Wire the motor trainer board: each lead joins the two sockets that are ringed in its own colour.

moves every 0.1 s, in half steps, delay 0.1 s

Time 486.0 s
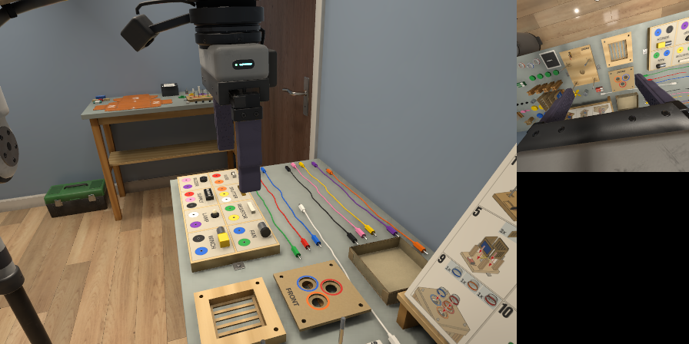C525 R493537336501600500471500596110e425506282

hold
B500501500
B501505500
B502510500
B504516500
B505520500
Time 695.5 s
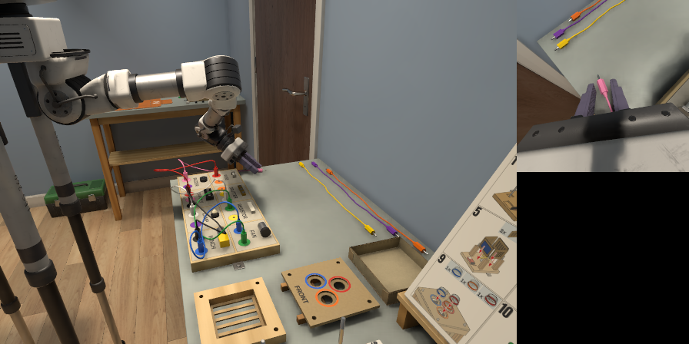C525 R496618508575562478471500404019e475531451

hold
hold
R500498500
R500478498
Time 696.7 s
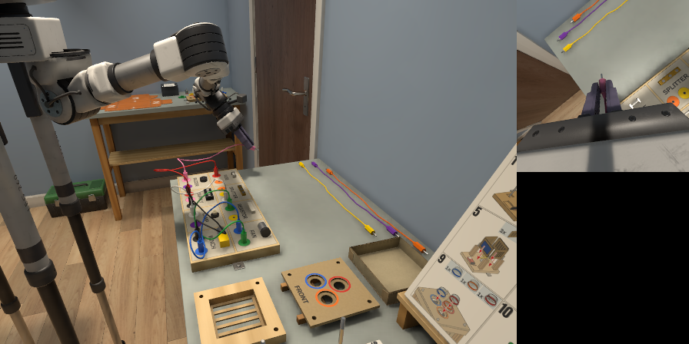C525 R488590498552585492484500401012e469513418

R453442442504486540500
R447452436504486540500
R445458432502486540500
R441468429502486540500
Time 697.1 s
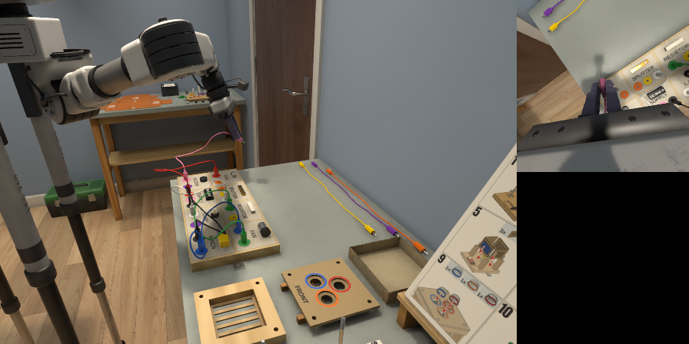C525 R477580485528596499495500400012e459511397

R439474427500486540500
R439486427500486540500
R439494427498486540500
R441506431496486540500e460524448
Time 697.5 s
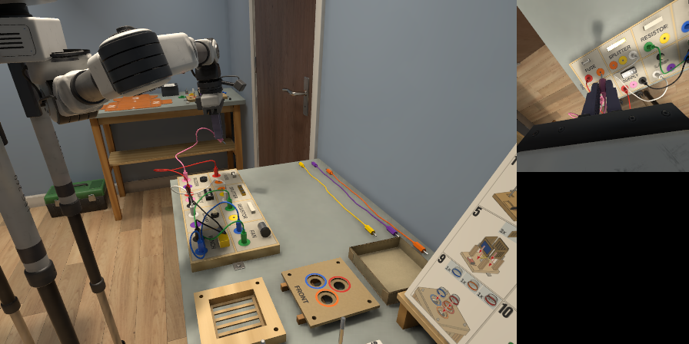C525 R465576471501600501505501400012e448516381

R445514434496484540500e466524460
R449526440494484538500e477530469
R456534448494486538500
R462544456492486538500
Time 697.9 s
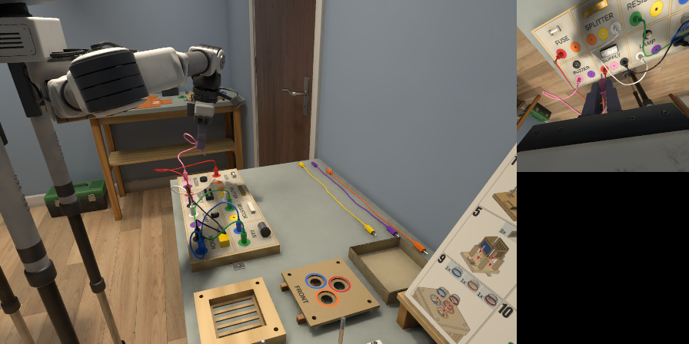C525 R454580458475597496516500401012e443522374

R468550463492486538500
R475558471490484539500
R481564477490486537500
R487566485493488526500
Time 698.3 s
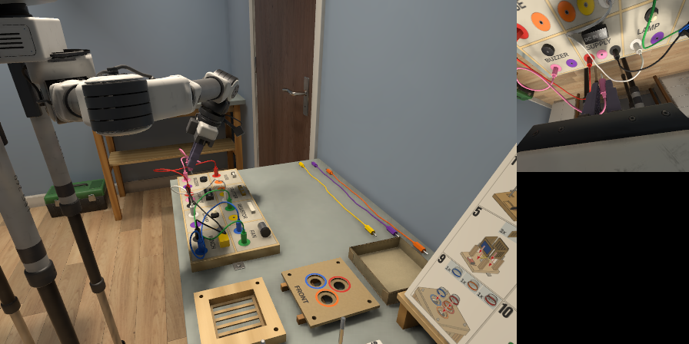C525 R449592452450586487526500403012e447531376

R492564492495492514500
R496552496
R498536498500500502500
R500520500
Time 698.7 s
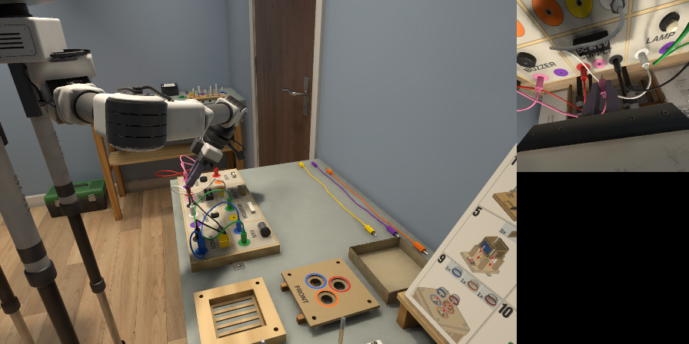C525 R447603450444581483529500404012e449537378

R502510500
hold
R500502500
hold
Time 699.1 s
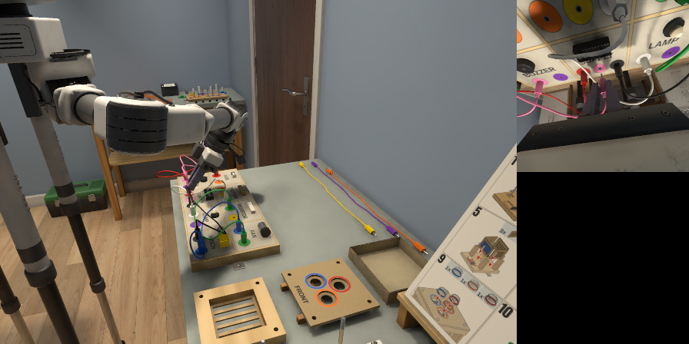C525 R448604450444582484529500404012e449538378

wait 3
R500504500
R498508502
R498512502
R500512500e502512502
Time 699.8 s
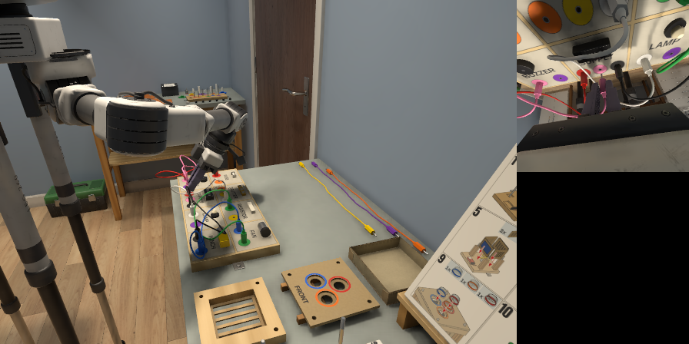C525 R447605451444582484529500404012e450539378

R500512500e498514498
R500512500
R500512500
R500512500
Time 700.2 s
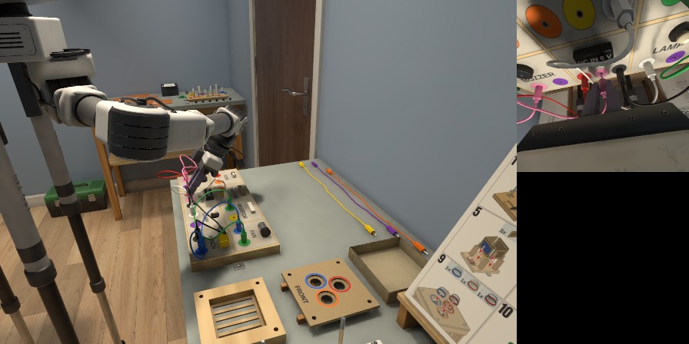C525 R447608451444582484529500404012e450541378

R500512500
R498516500
R498516500
R498518500
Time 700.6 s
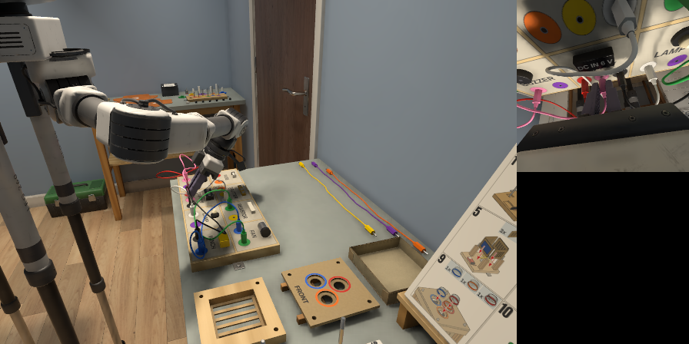C525 R448609451444581483529500404012e450541378

R498522500500500498500
R498524500
R498526500
R498526500
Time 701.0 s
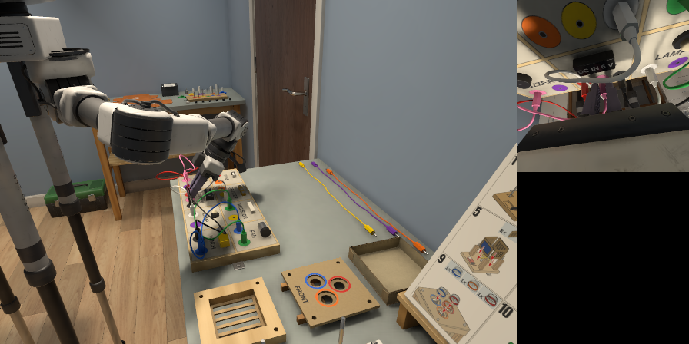C525 R448611451444581483529500404012e450542379

R500500500500500500500
hold
R498498500502500498500
hold
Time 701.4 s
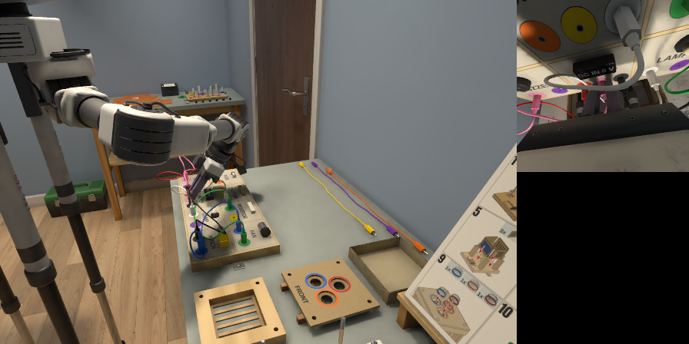C525 R448612451444581483529500404012e450542379

hold
hold
R498500500
R498502500
hold
hold
R500500500
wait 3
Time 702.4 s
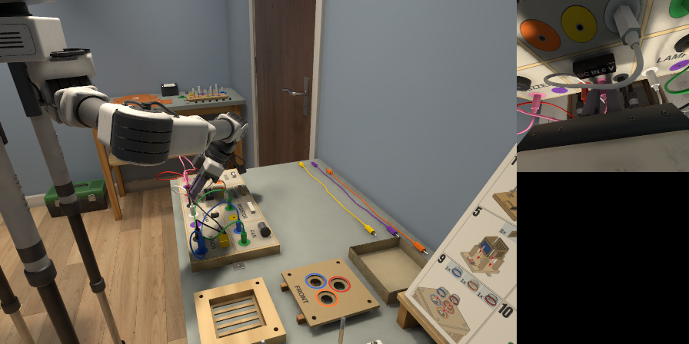C525 R448612451444581483529500404012e450542379

R500500500500500500511
hold
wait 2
R502492500
R506470502
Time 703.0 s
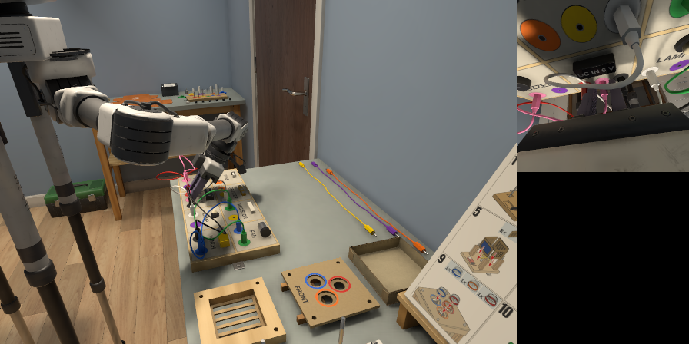C525 R448612451444581483529500404023e450542379

R512448505502496496500
R521432511503488488500
R527430515507480482500
R531436519509476478500e505426512
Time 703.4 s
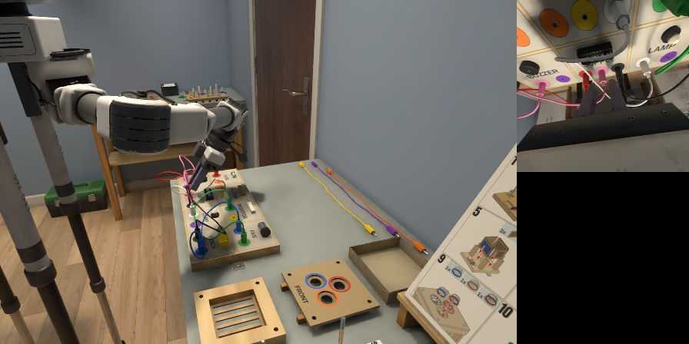C525 R451600452450585482534500406023e451534379

R531446521511474477500e503428514
R535454526513472477500
R541460530513472477500
R548466534515472477500
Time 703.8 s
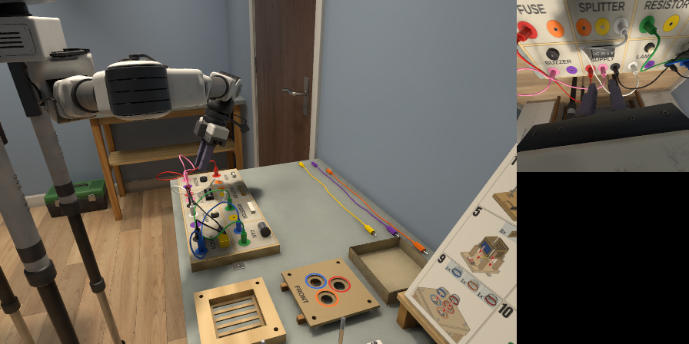C525 R458589457468593481552500414023e452523382

R552472538517472477500
R556478539517472479500
R560482543517474481500
R564488549519474481500
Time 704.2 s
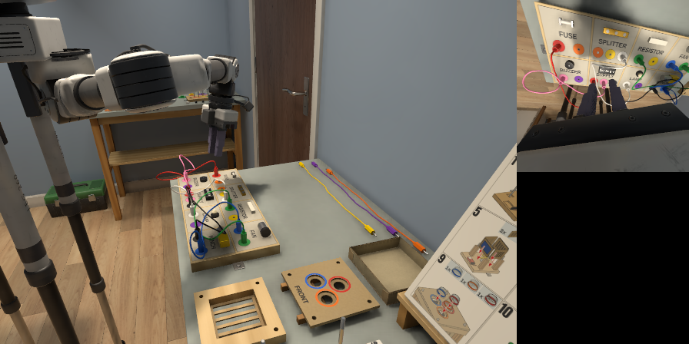C525 R469584465487598488568500427023e454522385

R566496551521472481500
R570502553521472483500
R573506555523472485500
R575510557523472485500
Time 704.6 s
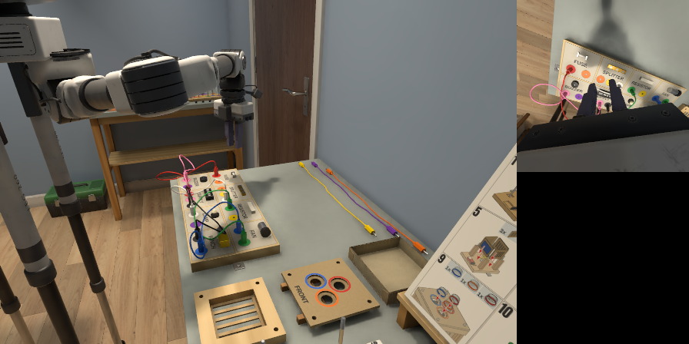C525 R483583476500600501581500442023e458526389

R575516559523472485500
R575522559523472487500
R575526559526472489500
R577528559528474489500
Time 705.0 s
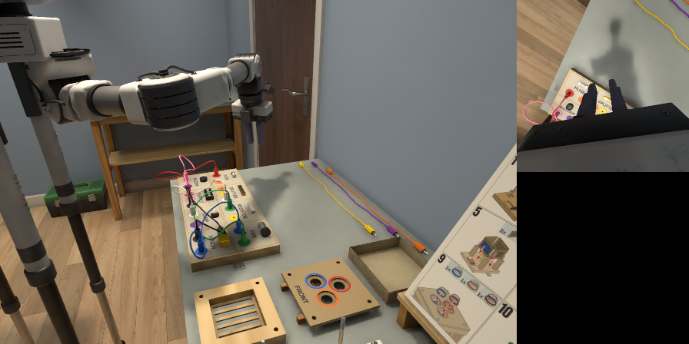C525 R499586487508598519591500459023e462535393

R575530557528474491500
R571534555526472493500
R566536553526472495500e514566533
R564536549528472495500e510570534
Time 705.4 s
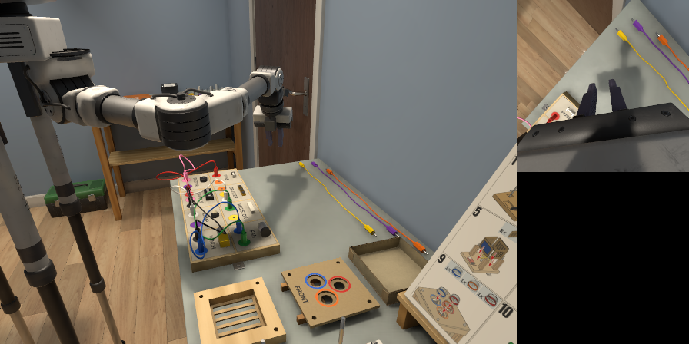C525 R514592499508592538598500478023e465547400

R560538545530472497500
R554538544528472499500
R548538540528472499500
R544536534528472501500
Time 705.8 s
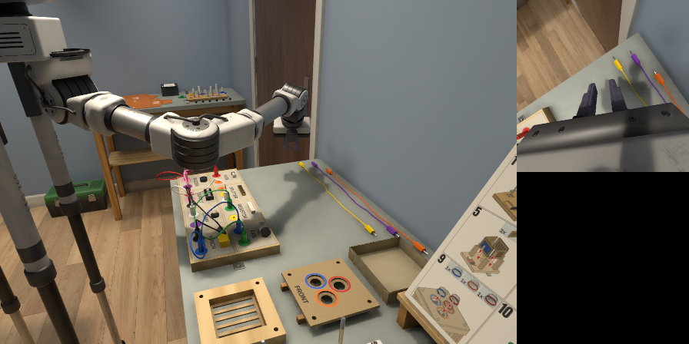C525 R526599508500583556600501499023e467560409

R537538528528474503500
R529536525528474503500
R523534519526474503500
R515528511522478503500
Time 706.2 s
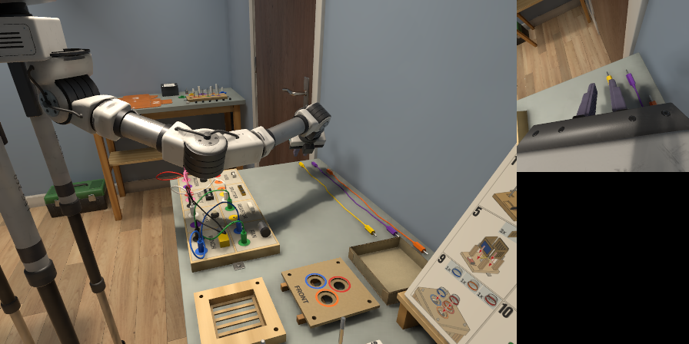C525 R534606514487570571598500518023e469569421

R508522508516482503500
R506520504510490504500
R504520504504494502500
R502514502
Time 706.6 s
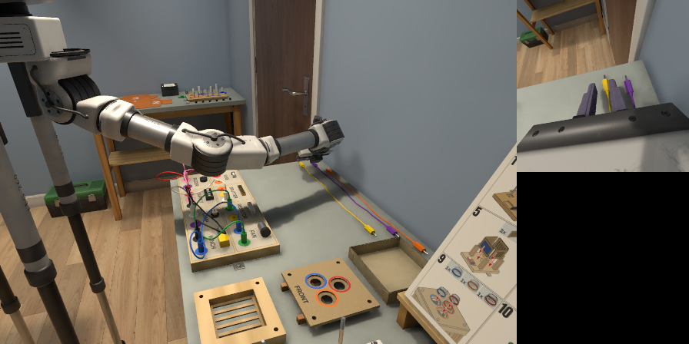C525 R536611515478562576596500528023e470571429

R500506500
hold
hold
hold
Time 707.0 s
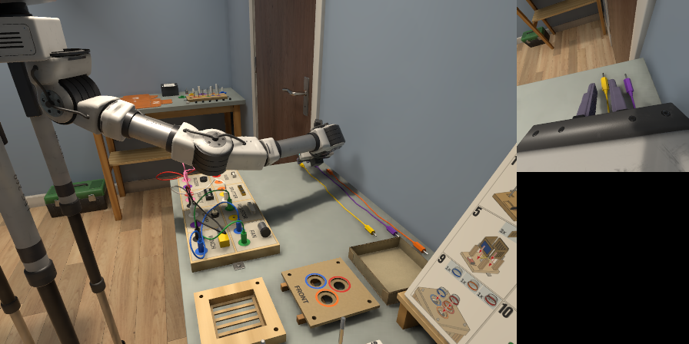C525 R536612515477562575596500529023e470571430

R500500502
R500502506
R500506508
R498506510
R498506510
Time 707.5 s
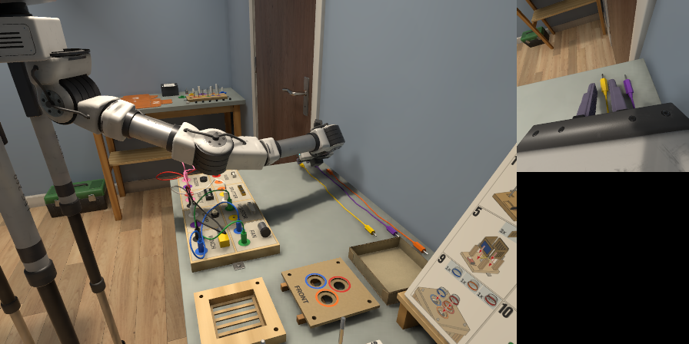C525 R536613517477562575596500529023e470571431

R498508508
R498510506
R498512506
R498512506
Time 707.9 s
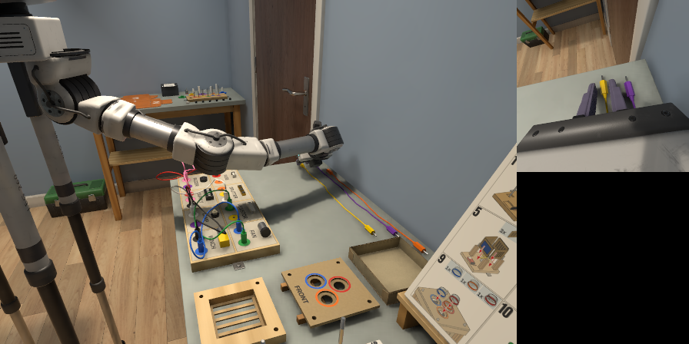C525 R536615518477562575596500529023e470572432

R500512504
R500512502
R500512500
R498512500
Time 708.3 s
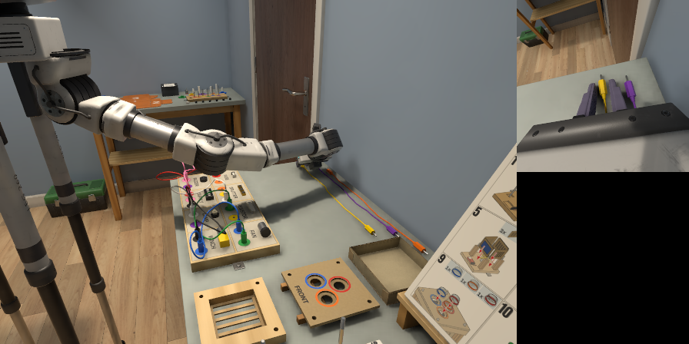C525 R536617519477562576596500529023e469572433

R500500500
hold
hold
hold
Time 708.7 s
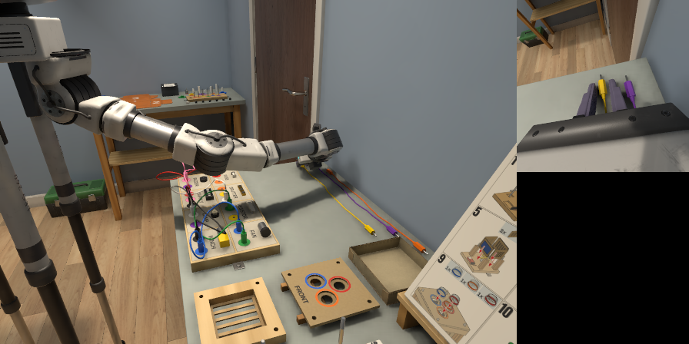C525 R536617519477562575596500529023e469572433

hold
hold
R500500500500500500477
hold
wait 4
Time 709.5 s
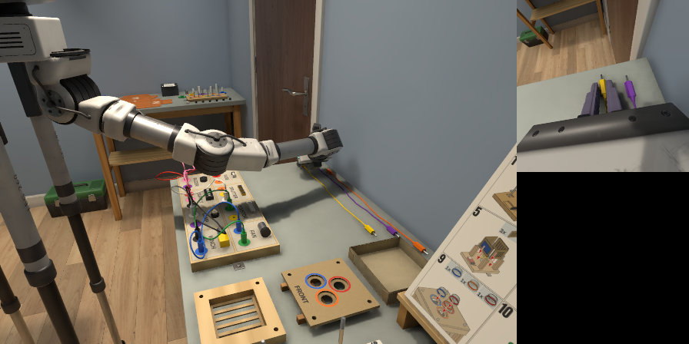C525 R536617519477562575596500529012e469572433

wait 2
R498494496498502500500
R496484490492506498500
R491476480484512495500
R485474473476516493500
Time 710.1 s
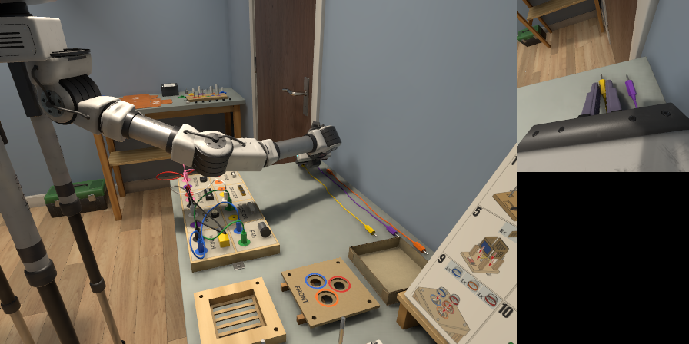C525 R535614517481566572597500525012e469571427

R478472463470520493500
R474470455468520493500
R469466445468520495500
R465462436468522497500
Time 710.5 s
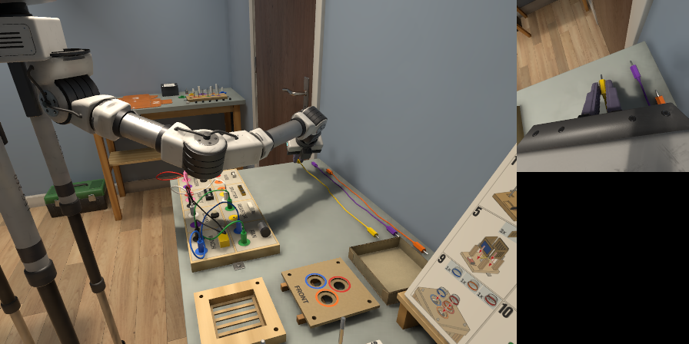C525 R529608508494581558599500511012e467564412

R461460428468522497500
R456458422468520499500
R452458418468520501500
R450456412468522503500
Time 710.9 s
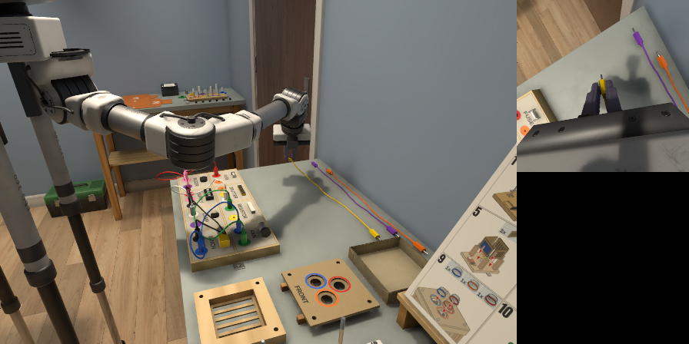C525 R520600492502592538600499495012e464551398

R448456410468522503500
R448456408470520505500
R448458406470520507500
R446460406468520507500
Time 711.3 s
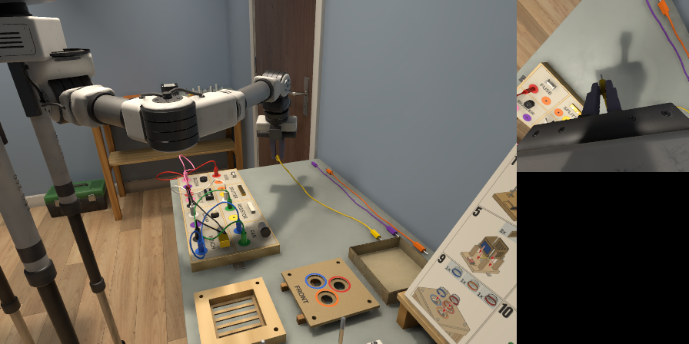C525 R509592473504598517598500480012e458537388

R446464406468520509500
R446466406468520509500
R448472410470520511500
R450478414471522513500
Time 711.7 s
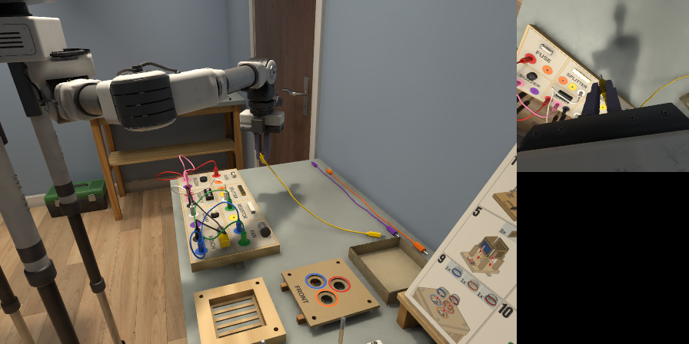C525 R497585454499600495594499466012e451526381

R454486420471522515500
R459494428469520515500
R463502434471520515500
R465512442471520515500e496460510
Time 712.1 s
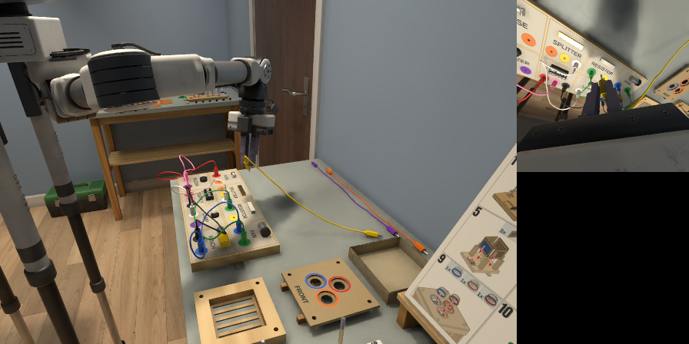C525 R488584439486596475588500452012e447519379

R470520449473520517500e505462518
R474528457473522517500e517482525
R480538465473522519500
R485548473475520519500e533516531
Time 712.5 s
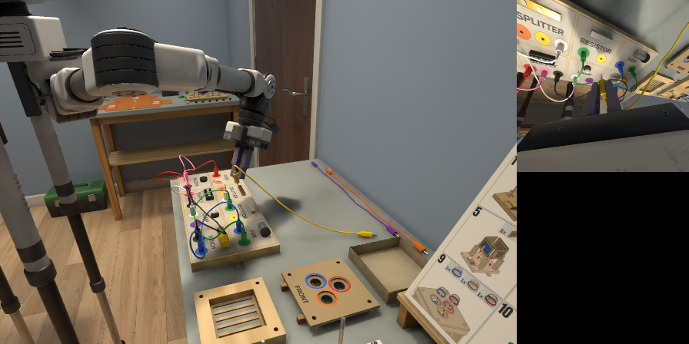C525 R482590429470587461579500439012e450515383

R489554482479516517500e534506536
R491558488486512511500e527510529
R494552494494506506500
R498540496498502502500
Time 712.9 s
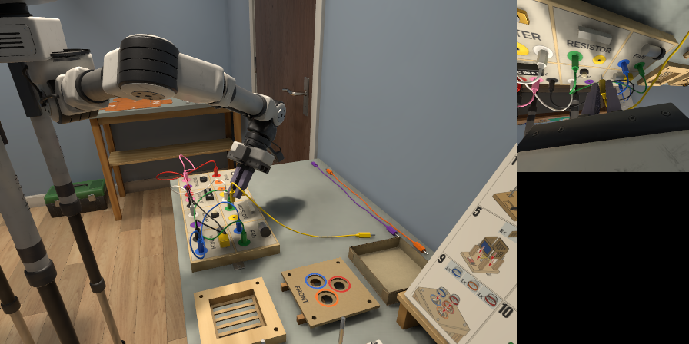C525 R481601427458579455573500432012e455518388

R500526498
R500514500
R500506502
R500502502
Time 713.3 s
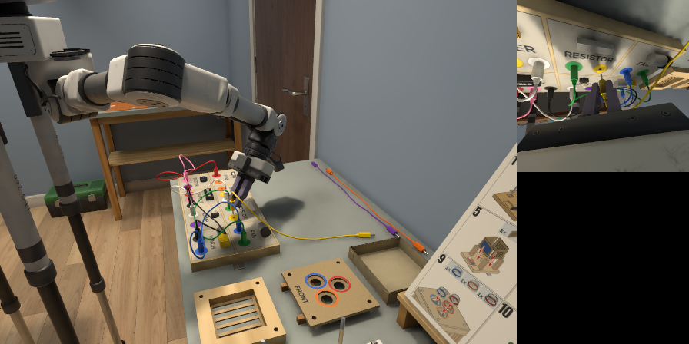C525 R481605426458579455573500432012e456520388

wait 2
R500502500
R500506500
R502510502
R502512502
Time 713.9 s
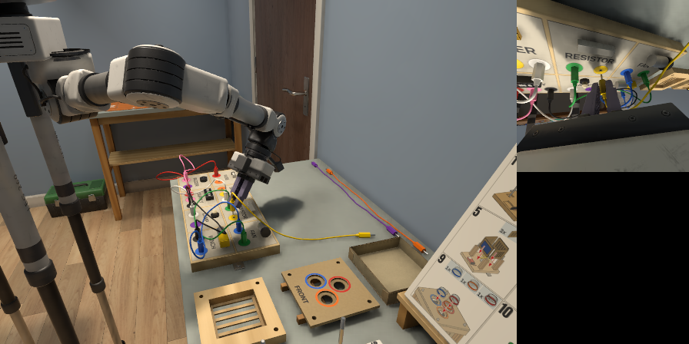C525 R481606426458579455573500432012e457521389

R500512500
R500512500
R500512500
R498514500
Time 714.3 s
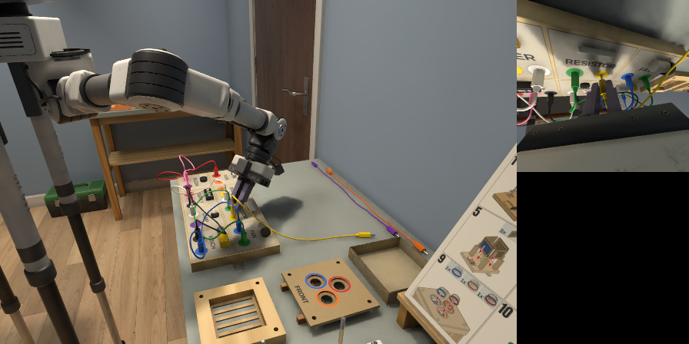C525 R481608427458579455573500432012e457523389

R498514500
R498516500
R498518500
R498520500
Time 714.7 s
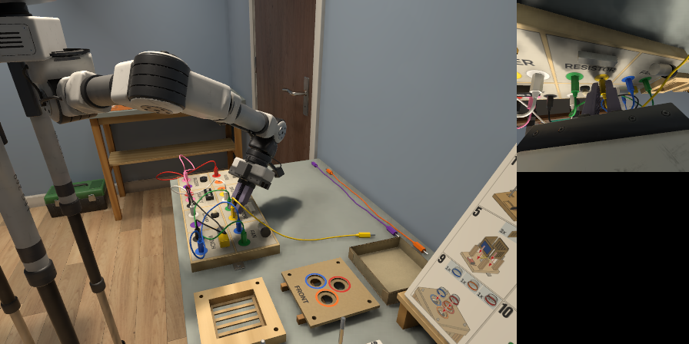C525 R481610427458578454573499432012e458524390

R498524500
R498526500
R498524500
R498528500
